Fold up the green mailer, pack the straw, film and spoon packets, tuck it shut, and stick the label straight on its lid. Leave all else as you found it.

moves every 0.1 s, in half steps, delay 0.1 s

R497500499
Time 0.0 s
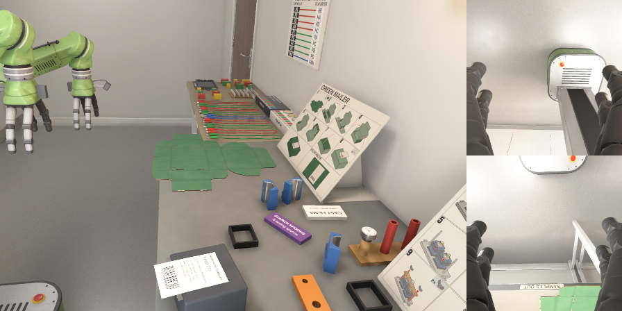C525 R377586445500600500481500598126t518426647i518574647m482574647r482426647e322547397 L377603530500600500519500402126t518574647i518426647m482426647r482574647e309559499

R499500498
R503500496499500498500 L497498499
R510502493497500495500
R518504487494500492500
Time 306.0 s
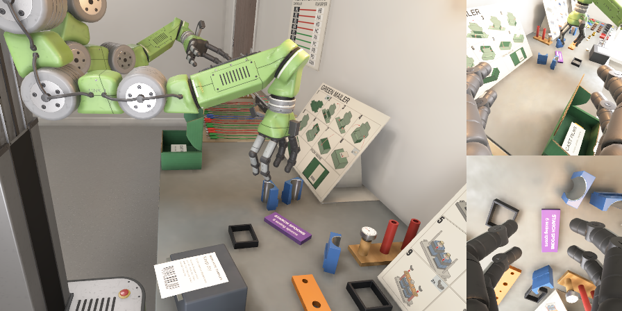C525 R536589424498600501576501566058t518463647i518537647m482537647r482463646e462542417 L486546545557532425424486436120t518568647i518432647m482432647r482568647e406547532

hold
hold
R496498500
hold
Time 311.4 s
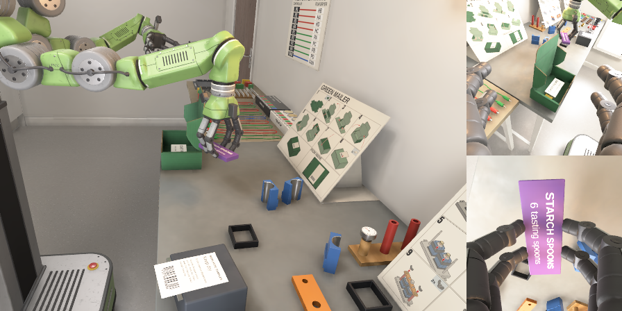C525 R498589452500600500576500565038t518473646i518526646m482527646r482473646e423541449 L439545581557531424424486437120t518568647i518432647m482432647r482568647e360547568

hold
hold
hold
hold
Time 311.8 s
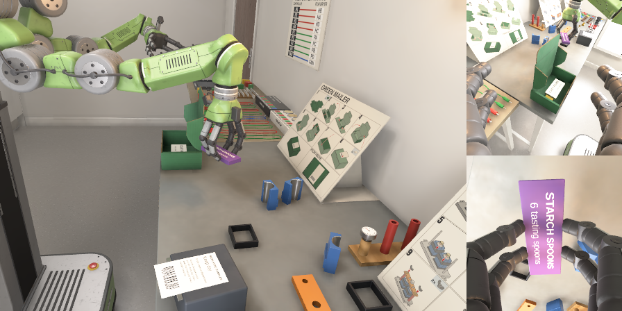C525 R500590450500600501576500565038t518473646i518526646m482527646r482473646e423541449 L441546579557532424424486437120t518568647i518432647m482432647r482568647e361547568

hold
hold
hold
hold
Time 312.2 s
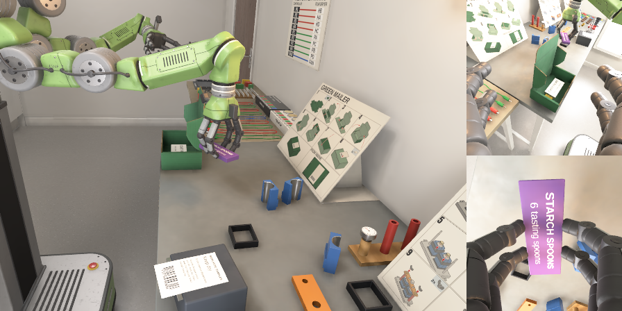C525 R499590451500600500576500565038t518473646i518526646m482527646r482473646e423541449 L440546580557532424424486437120t518568647i518432647m482432647r482568647e361547568

R493500499500502500500
R457502512502512495500
R417506526504522489500
R394510530506528486500
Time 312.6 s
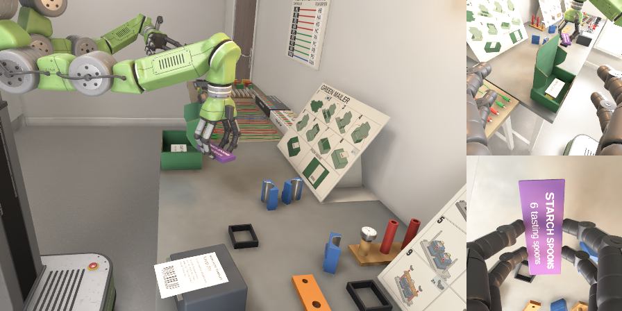C525 R492591453504600501580496559038t518473646i518526646m482527646r482473646e414546450 L441546580557532424424486437120t518568647i518432647m482432647r482568647e361547568

R393508531507528488500
R395512532506530490500
R401514538506530490500
R409518550506528490500e396536507 Le501498502
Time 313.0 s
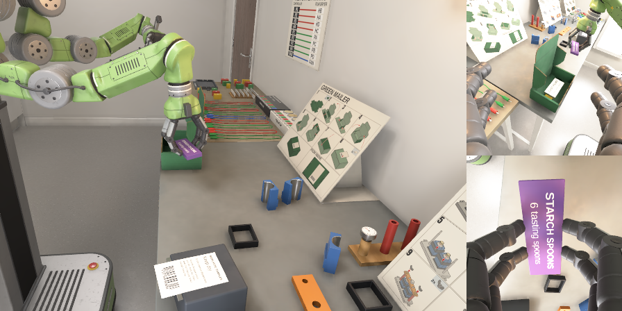C525 R473592459513599504589487544038t518473646i518526646m482527646r482473646e395553451 L440545580557532424424486437120t518568647i518432647m482432647r482568647e361547568

R418518565506526490500e408530508
R434520579505524493500e432524507 Le500498500
R449520590505520493500
R463520596505516493500
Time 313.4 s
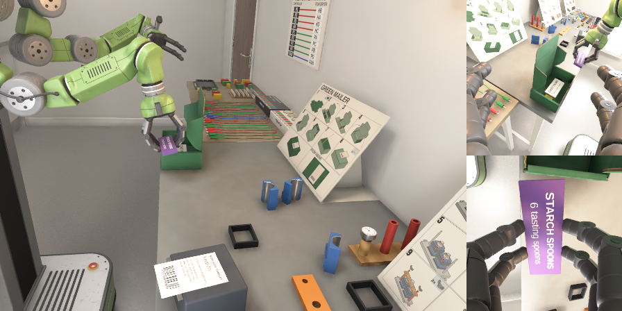C525 R457596475522597504594478525038t518473646i518526646m482527646r482473646e373561452 L440546580557532424424486437120t518568647i518432647m482432647r482568647e361547568

R468520598504514496500
R474516600503512496500
R477512603504508498500
R482508603
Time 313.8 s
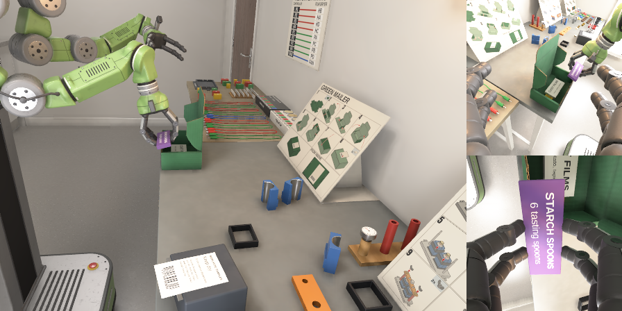C525 R452600493525597503595475517038t518473646i518526646m482527646r482473646e372561454 L440546580557532424424486437120t518568647i518432647m482432647r482568647e361547568

R485504597
R491502563502500499500
hold
hold
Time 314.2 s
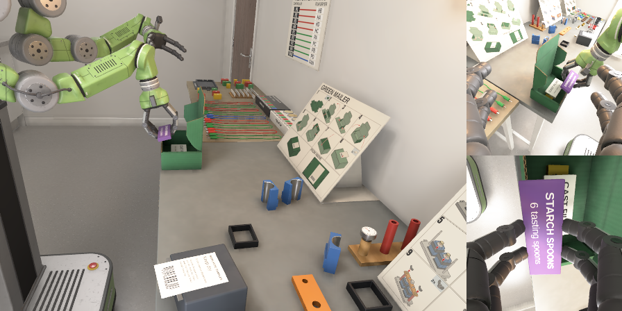C525 R450601510525597503595474516038t518473646i518526646m482527646r482473646e375560460 L440546580557532424424486437120t518568647i518432647m482432647r482568647e361547568

R500496496
hold
R502500499501498502500
R521504505497500513500
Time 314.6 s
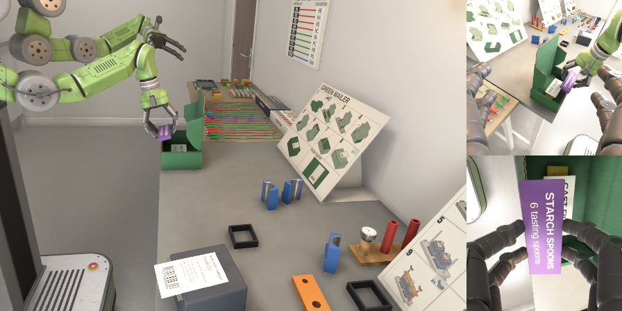C525 R450601509525597504595475516038t518473646i518526646m482527646r482473646e376560460 L440546580557532424424486437120t518568647i518432647m482432647r482568647e361547568

R542508513496500524500
R554514518496500533500
R553524516496500533500
R538544510497500521500
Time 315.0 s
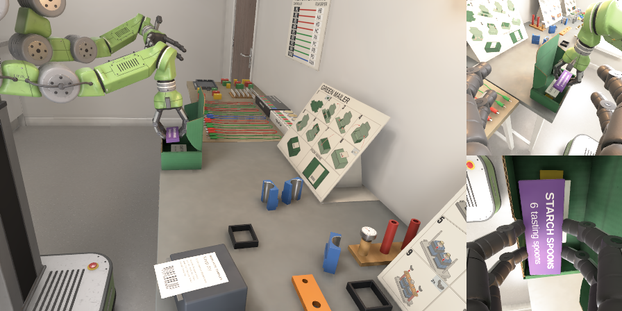C525 R459605513505600501599495516038t518473646i518526646m482527646r482473646e393553470 L441546580557532424424486437120t518568647i518432647m482432647r482568647e361547568

R520562504498500510500
R504558498501500502500
R499538498t500511497i500483495m500483495r500517496
R496520497t500504499i500494499m500494499r500506499
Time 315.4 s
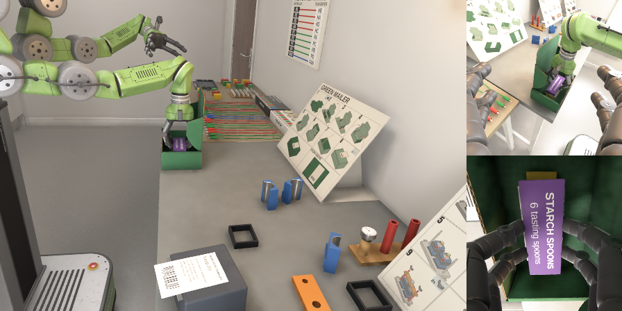C525 R462615514499600500599501516038t518473646i518526646m482527646r482473646e397555472 L440546580557532424424486437120t518568647i518432647m482432647r482568647e360547568

Rt500499500i500501500m500501500r500499500
Rt500499500i500501500m500501500
Rt500499500i500501500m500501500r500499500
Rt500498500i500502500m500502500r500498500
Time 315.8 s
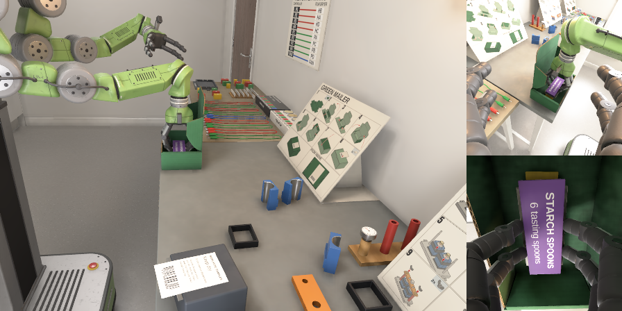C525 R462617514500600500599500516043t518470646i518529646m482529646r482471646e397556472 L440546580557532424424486437120t518568647i518432647m482432647r482568647e361547568

Rt500497500i500503500m500503500r500497500
hold
Ri500503500m500503500
R499500498t500499500r500499500
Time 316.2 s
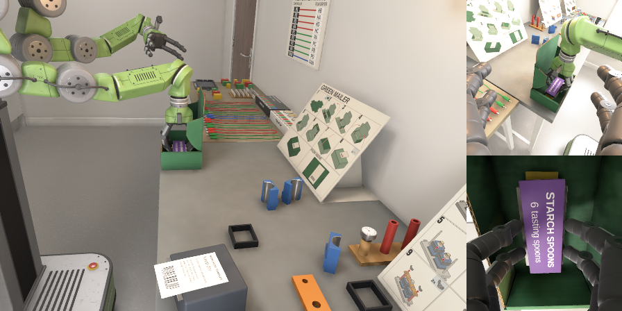C525 R462616514500600500599500516048t518468646i518532646m482532646r482468646e397556472 L440546580557532424424486437120t518568647i518432647m482432647r482568647e361547568

Rr500499500
hold
Ri500501500
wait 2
R496466497 Lt500506500i500495500m500494500r500505500
R491434495499500498500e495482498 L500506496500502500500t500511497i500489497m500489497r500511497
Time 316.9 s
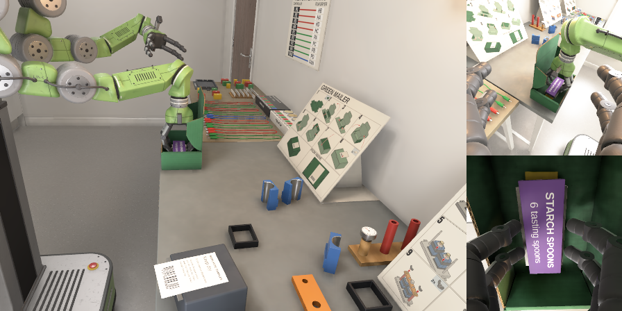C525 R462615514500600500599500516050t518467646i518533646m482533646r482467646e397555472 L440546580557532424424486437124t518570647i518430647m482430647r482570647e361547568

R473424478501500488500e463496478 L510540479501512497500t500515493i500485493m500485493r500515493
R454440456503500479500 L522578464503524492500t500514492i500486492m500486492r500514492
R442454446505500469500 L529600454503530492500
R443460448505500464500t500497500i500503500m500503500r500497500 L530602452503530492500
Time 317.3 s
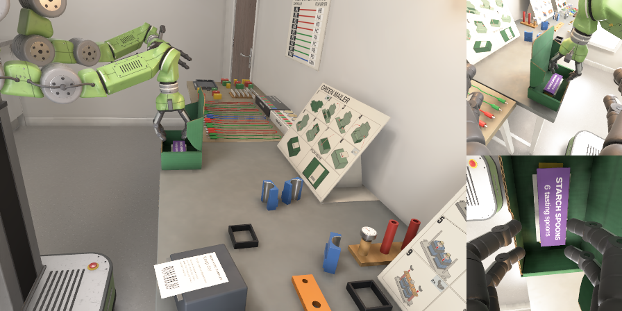C525 R455602507515599503598485516050t518467646i518533646m482533646r482467646e383557463 L444559575547531417415490448126t518587639i518414640m482414639r482586639e365551569

R450456467506500462500t500496500i500504500m500504500r500496500 L531604454505530491500i500498498
R461446488506500462500 L530606456505530491500
R472436507506500462500 L532606457505530491500
R480430519506500462500 L530604456504528494500
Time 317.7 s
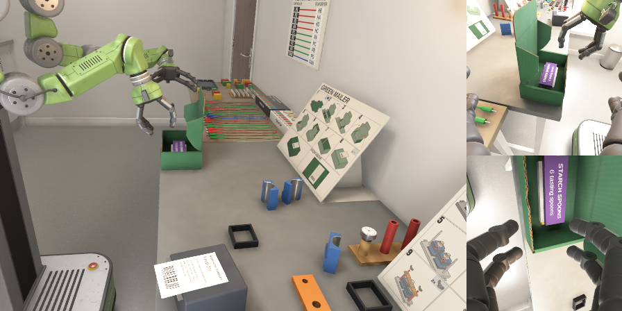C525 R447591504541591507590459515058t518463646i518537646m482536646r482464646e367561453 L450581565529530409405496469126t518588638i518412638m482412638r482588638e374556572

R487430524506500462500 L527606455504524494500
R495436522506500462500 L521606456504518494500
R514446520506500462500 L514608457504510496500
R533454517506500462500 L509606455
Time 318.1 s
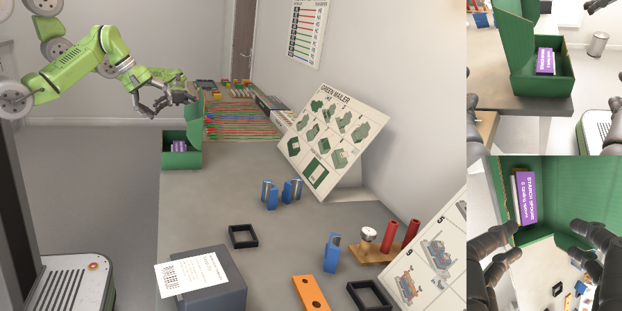C525 R448578509563577511575436513058t518463646i518537646m482537646r482464646e362564450 L455603557516530406401500483126t518588638i518412638m482412638r482588638e384562573

R553464516507500461500 L508594445
R568472515506500459500 L509576433t500497502i500502502m500503502r500497502
R579480515507500461500e504514504 L511546419t500496502m500505502r500496502e489536461
R585484514506498463500e504500503 L512520416t500491504i500510505m500512505r500489505e483532457
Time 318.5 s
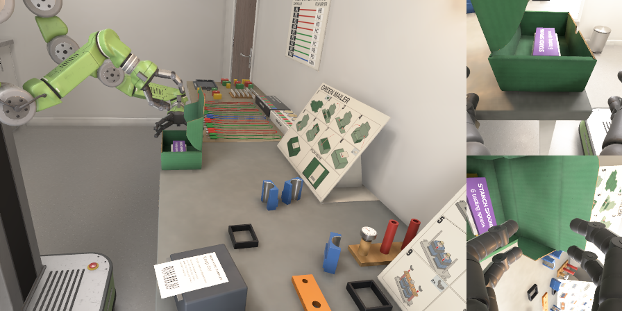C525 R462571513581556514556417509058t518463646i518537646m482537646r482463646e364567452 L457619544516530406401500483126t518586639i518413639m482415640r482586639e385569568

R587496513504498471500 L507504443t500496503i500504503m500504503r500496503
R581508511503500479500 L501498479t500498501i500506503m500503502r500496502
R556528510505500482500 L498496501t500491504i500518507m500515506r500484506
R527542505503500483500 L498496505t500476508i500538510m500536509r500463509
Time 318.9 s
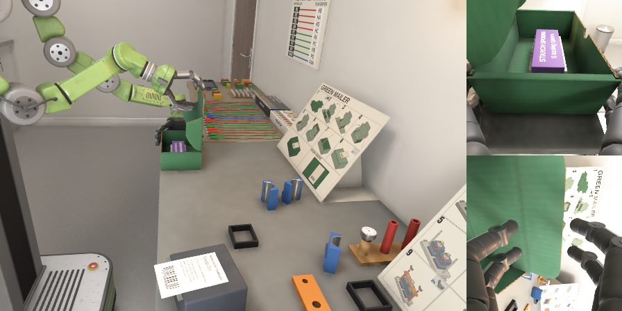C525 R478572516589542515541409507058t518463646i518537646m482537646r482463646e368568456 L459619537517531406402500482126t518579643i518423644m482424644r482576644e383572564

R504532500 L497496504t500471508i500545507m500544507r500456507
R498512496502500495500 L496496502t500481505i500531506m500529505r500469506
Lt500488503i500521505m500520504r500478505
Lt500494502i500512504m500512503r500487504
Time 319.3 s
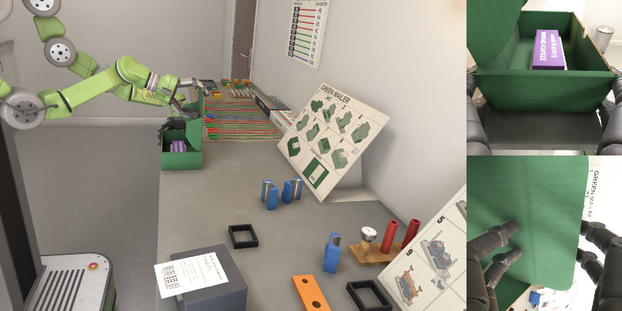C525 R479576516591537516537407506058t518463646i518537646m482537646r482463646e367571455 L458619537517531406402500482126t518573645i518429645m482430646r482572646e383572565

Lt500498501i500506502m500505501r500494502
Rr500499501 Lt500499501i500504502m500503501r500496501
Lt500498501i500502501m500501501r500499501
R497500499 L498498501t500490504i500512504m500509503r500491503
Lt500484505i500521505m500518504r500482505
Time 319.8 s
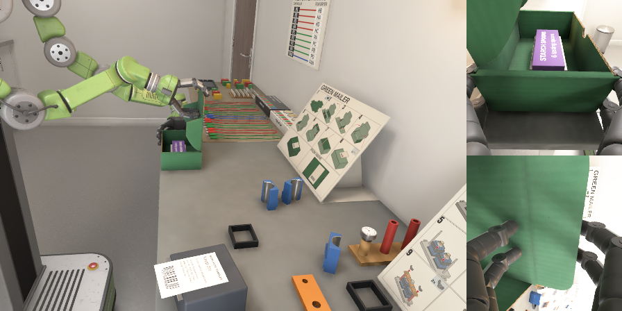C525 R479576516591537516537407506058t518463646i518537646m482537646r482462647e367571455 L459619537517531406402500482126t518576644i518426644m482428646r482573645e383572565

Lt500479506i500530506m500527505r500473506
Rr500501500 Lt500478505i500532506m500530505r500470505
Lt500480505i500530506m500528505r500471505
Lt500482505i500529506m500527505r500473505
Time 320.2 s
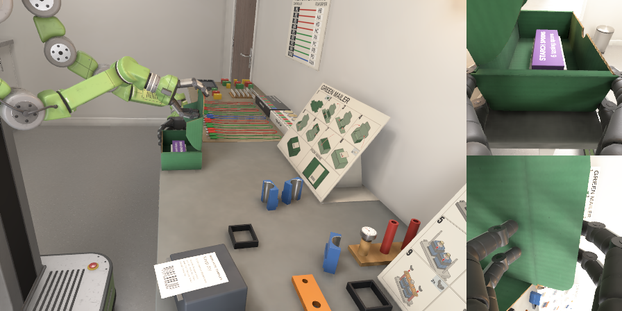C525 R479576516591537516537407506058t518463646i518537646m482537646r482462647e367571455 L459619538517531406402500482126t518571645i518429645m482429646r482570646e383571565

Lt500483505i500527506m500526505r500475505
Rr500501499 Lt500484505i500526506m500525505r500477505
Lt500484504i500525506m500524505
Lt500484504m500523505r500478505
Li500524506
R496502496501500493500 Lt500486505m500522505r500479505
R490508494503500479500 Li500523506
R489516492505500466500
R496520496506500462500r500500501 Lt500484505i500525506m500523505r500478505
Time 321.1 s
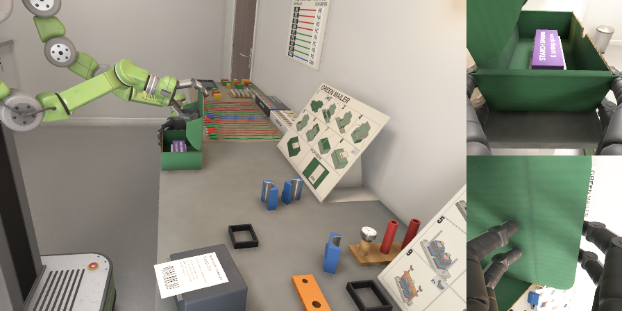C525 R479577516594532516531405505059t518463646i518537646m482538646r482463646e365572453 L459619538517531406402500482126t518573645i518428645m482429646r482571646e383571565

R505528497506500462500i500498500 Lt500482504i500527506m500526505r500476505
R515538499505500466500m500496500r500498501 L499500498i500529506m500527505r500475505
R515546499503500474500t500498501i500495500m500495500r500496501
R505552497502500486500t500497501i500493500m500492500r500496501
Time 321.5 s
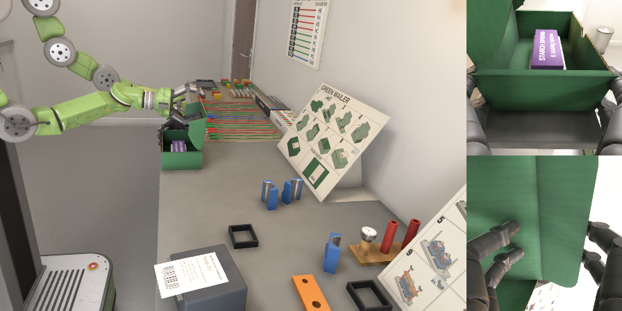C525 R480580516598504517504400501060t519466646i518542646m482542647r482465646e364581451 L458619538517531406402500482126t518571645i518428645m482429646r482571646e383571565

R491550495t500496501i500492500m500491500 Lt500485504i500528506m500526505r500477505
R477544494t500496501i500492500m500491500
R474542493i500492500m500491500r500500499 Lt500486504i500526506m500524505r500478505
R477546494t500504499i500494499m500494499r500505499 Lr500479505
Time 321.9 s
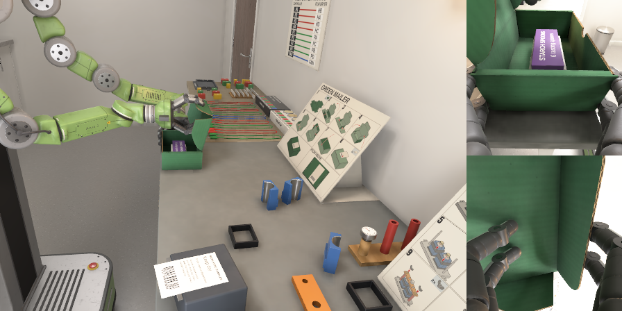C525 R477588516599500517500400500063t519462647i518541647m482541647r482462647e362583449 L458619538517531406402499482126t518572645i518428645m482429646r482571646e383571565

R484538495t500509499i500490499m500490499r500511499 Lt500487504i500525506m500523505
R492524497t500512498i500485498m500485498r500515498
R489502496499500503500t500497500i500496500m500496500r500496500
R475480495498500510500
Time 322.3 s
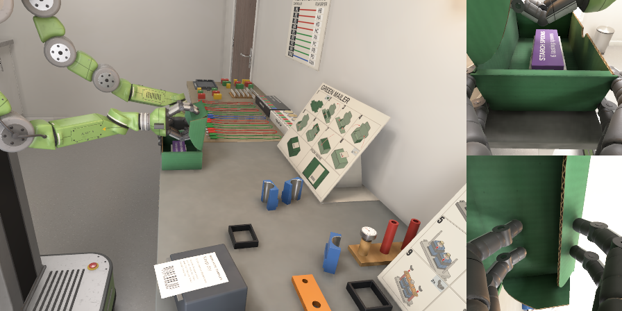C525 R475593515599500517500400500050t519472646i518537646m482537647r482473645e361584448 L458619538517531406402500482126t518572645i518428645m482429646r482571646e383571565

R469460491498500519500i500499500
R473448491495500527500
R484452495494500532500t500495500i500503500m500504500r500495500
R493462499495500534500t500490500i500510500m500510500r500490500
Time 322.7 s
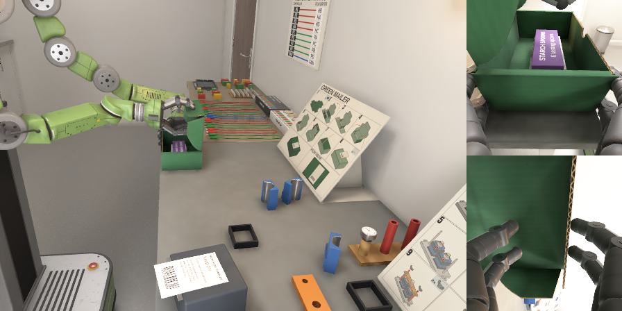C525 R470586514598514517514401503057t519463646i518537646m482537647r482463646e358579445 L458619538517531406402500482126t518572645i518428645m482429646r482571646e383571565

R501474502495500536500
R505482502495500536500t500494500
R505486502495500536500
R507490501495500536500
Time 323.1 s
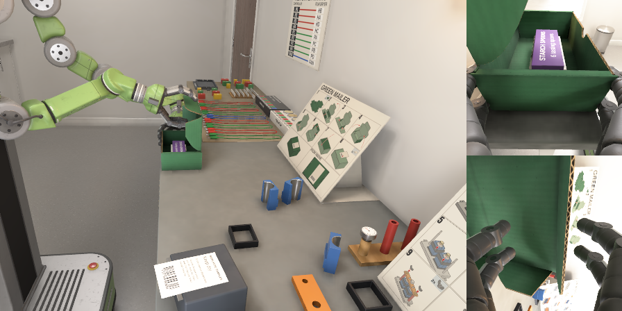C525 R470582514591538516537407507077t519453646i518546647m482546647r482454646e362573450 L458619538517531406402500482126t518572645i518428645m482429646r482571646e383571565

R507494501495500536500
R509498500494500537500
R509502500494500538500
R509508500495500540500
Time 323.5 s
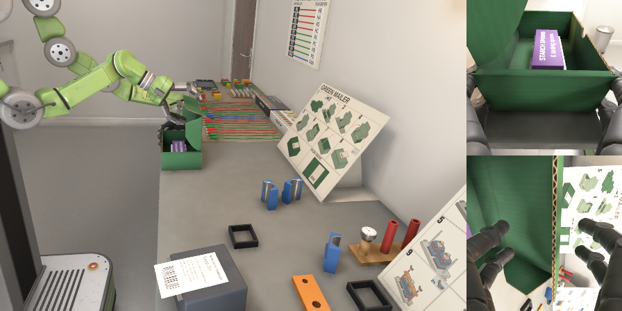C525 R472582514579560514559420511078t519453646i518547647m482547647r482453646e370568457 L458619538517531406402500482126t518572645i518428645m482429646r482571646e383571565

R504512500494500538500
R499514498494500537500
R492518497494500537500
R487520497495500536500 Lt501487504i500526506r500480504
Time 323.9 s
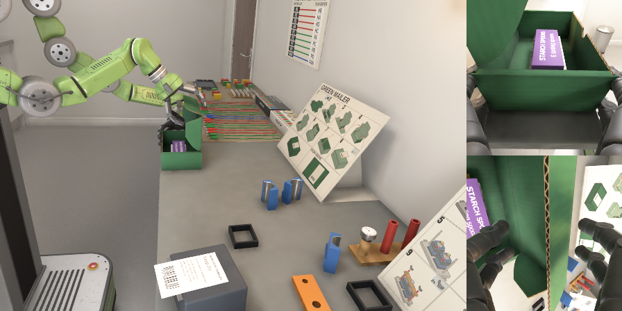C525 R472586514560579510578439514078t519453646i518547647m482547647r482453646e379561463 L459619538517531406402500482126t518572645i518428645m482429646r482571646e383572565

R475514495495500536500
R461500493495500536500
R451492491494500537500
R448492490494500537500
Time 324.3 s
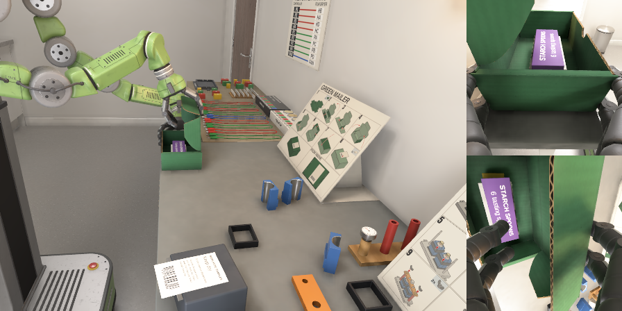C525 R466588514539592507590460516078t519453646i518547647m482547647r482453646e383555465 L459619538517531406402500482126t519573645i518429645m482429646r482571646e383572565

R448496490494500538500e521470510
R448502490494500538500e521480512
R451512491495500534500e515490508
R448524490496500529500i500497500m500497500e504498500
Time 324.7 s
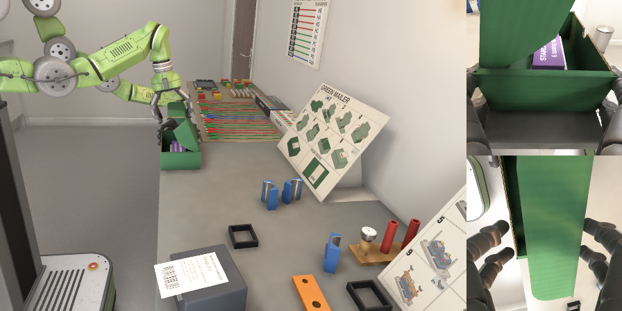C525 R455588512514599503597485517080t519453646i518549646m482549647r482453646e387550467 L458619538517531406401501483126t519574645i518429645m482430646r482572646e383571565

R471534495495500527500t500503500i500496500m500496500r500504500 Lt500486504i500523505
R513538500495500529500t500508500i500489500m500490500r500511500
R540534505497500521500i500491500r500510500
R535526503500500504500t500507500i500491500m500491500r500509500
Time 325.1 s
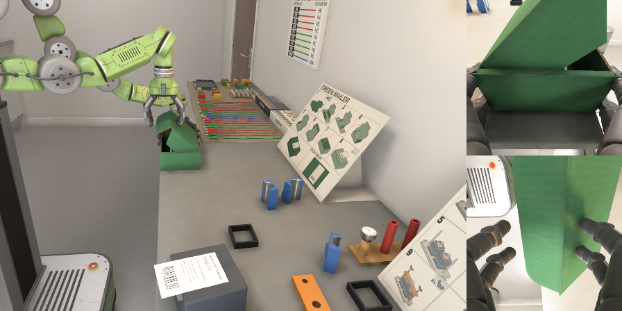C525 R451594511498600500598502517073t519456646i518545646m482545646r482457646e391549469 L458619538517531406402501483126t519573645i518430645m482430647r482572646e383571565

R521520501501500493500t500507500i500492500m500492500r500509500
R511514499503500487500 Lt500487504m500521504r500480505
R508514498503500487500r500507499 Li500522505
R508516498502500490500m500498500r500505499
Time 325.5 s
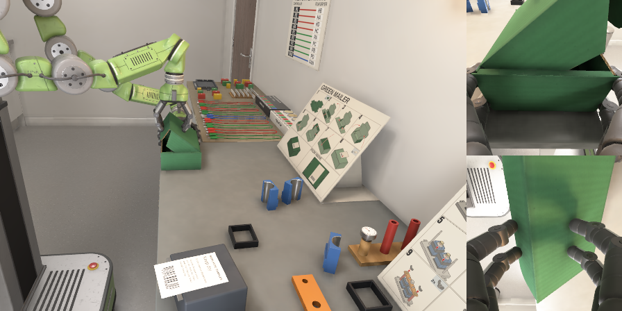C525 R457598512498600500598502517056t519464647i518535646m482536646r482464647e395550470 L459619538517531406402500483126t518573645i518430645m482430647r482572646e383571565

R506518499502500490500t500502499
R502518499502500486500r500503500
R497520499504500480500t500499500i500502500m500502500r500501500
R492520497505500478500t500498500i500504500m500504500r500499500
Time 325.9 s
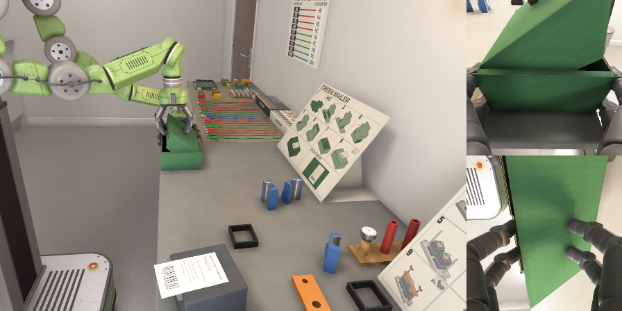C525 R458600512506600501598494517053t519465646i518534646m482534646r482466646e392555469 L459619538517531406402500482126t518573645i518430645m482430646r482572646e383571565

R487520497504500476500t500497500i500505500m500505500r500498500
R487518495504500476500i500504500m500504500r500498500 Lt500488504i500521505m500520504r500481505
R489516496
R496512497500500504500t500503500i500497500m500497500r500504500e506508504
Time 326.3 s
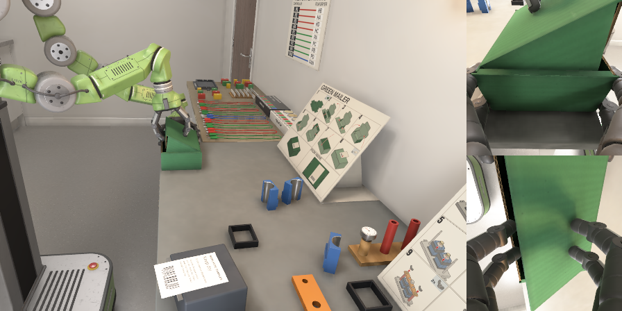C525 R457605512522597504596477517061t519462646i518539646m482539646r482462646e382563464 L458619538517531406402500482126t518574645i518430645m482430646r482572646e383571565

R495510498496500515500t500505500i500493500m500493500r500507500
R484510495496500515500i500494500m500494500
R468516494
R454518489501500502500t500507499i500489499m500488499r500510498
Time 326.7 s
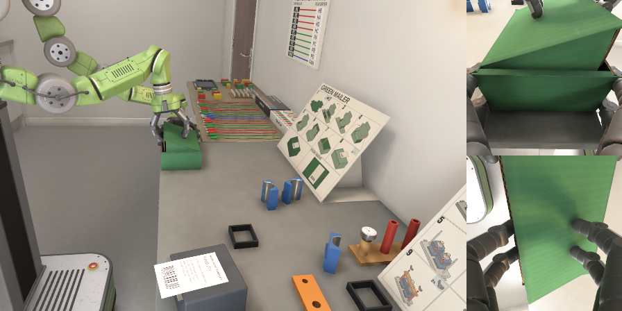C525 R455606512516599503597484517060t519464646i518540646m482540646r482465647e383562465 L459619538517531406402500482126t518574644i518430645m482430646r482572646e383571565

R455520491501500497500t500506499i500487499m500487499r500509498
R467520492t500496501i500501501m500501501r500494501
R482516495i500506501
Ri500507501m500508501
